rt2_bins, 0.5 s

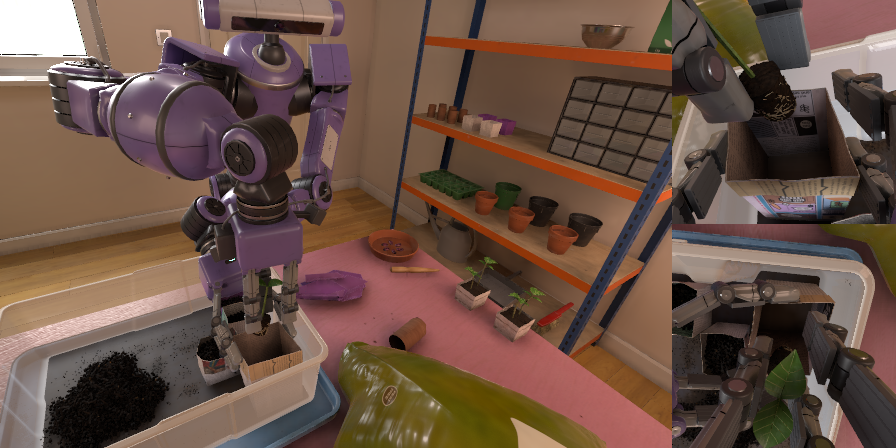R 698 -248 194, 0 0 -100, 99 -12 0, 21. L 694 -259 123, 86 10 -50, 7 -100 -6, 84. Camera 1076 -383 569, -73 47 -49, 52 85 6

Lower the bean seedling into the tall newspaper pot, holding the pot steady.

0 130 124 106 126 127 126 215 128 128 128 128 128 128 90
